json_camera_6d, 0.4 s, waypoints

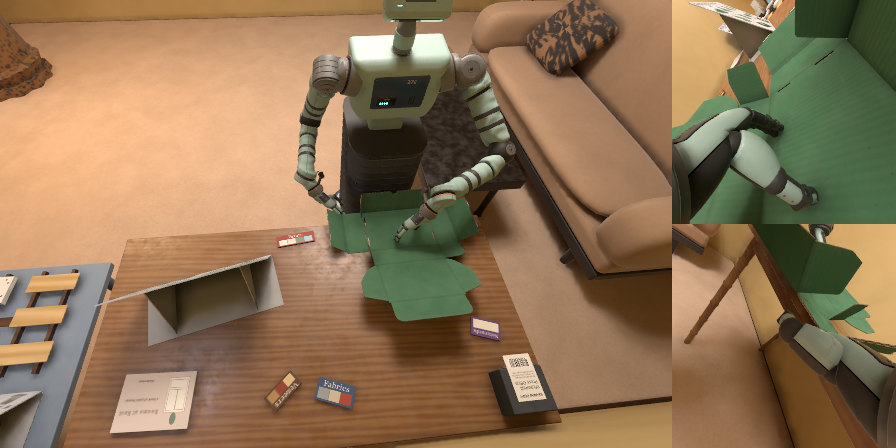R -17 -39 1291, 14 65 75, 72 45 -53, 44, tips 51 68 52, 23 120 82, 3 129 85. L 266 36 1161, -3 56 83, 85 -42 31, 81, tips 13 6 103, 18 -89 104, 4 -90 105. Base. Camera 1769, 2 -54 -84
{"right": {"position": [-0.017, -0.039, 1.291], "rotation": [0.681, -0.610, 0.405, 0.720, 0.454, -0.525], "gripper": 0.044, "thumb": [0.051, 0.068, 0.052], "index": [0.023, 0.120, 0.082], "middle": [0.003, 0.129, 0.085]}, "left": {"position": [0.266, 0.036, 1.161], "rotation": [-0.520, -0.719, 0.461, 0.853, -0.417, 0.313], "gripper": 0.081, "thumb": [0.013, 0.006, 0.103], "index": [0.018, -0.089, 0.104], "middle": [0.004, -0.090, 0.105]}, "base": [0.000, 0.000, 0.000]}

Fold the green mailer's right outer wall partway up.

{"right": {"position": [-0.013, -0.050, 1.235], "rotation": [0.584, -0.677, 0.448, 0.798, 0.377, -0.470], "gripper": 0.044, "thumb": [0.051, 0.068, 0.052], "index": [0.023, 0.120, 0.082], "middle": [0.004, 0.129, 0.085]}, "left": {"position": [0.266, 0.038, 1.168], "rotation": [-0.518, -0.722, 0.459, 0.855, -0.427, 0.294], "gripper": 0.080, "thumb": [0.012, 0.005, 0.103], "index": [0.017, -0.089, 0.104], "middle": [0.004, -0.086, 0.107]}, "base": [0.000, 0.000, 0.000]}
